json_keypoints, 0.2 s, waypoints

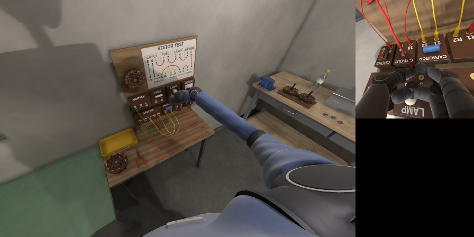R 941 -299 274, 74 -12 -66, 16 99 0, 0, tips 0 -10 173, 15 9 173, -15 -25 120. Base. Head -20 45. Camera 133 -35 930, 66 -23 -72, -34 -94 0
{"arm": {"points": [851.7, -284.5, 353.6, 938.9, -309.2, 274.3, 942.2, -289.5, 274.3], "thumb": [0.0, -10.4, 172.9], "index": [15.2, 9.3, 173.3], "middle": [-15.2, -25.1, 119.6]}, "base": [0.0, 0.0, 0.000], "head": [-0.342, 0.792]}

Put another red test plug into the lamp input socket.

{"arm": {"points": [851.8, -284.6, 353.6, 939.0, -309.2, 274.3, 942.3, -289.5, 274.3], "thumb": [0.0, 7.9, 161.7], "index": [15.2, -10.4, 162.6], "middle": [-15.2, -25.3, 120.0]}}
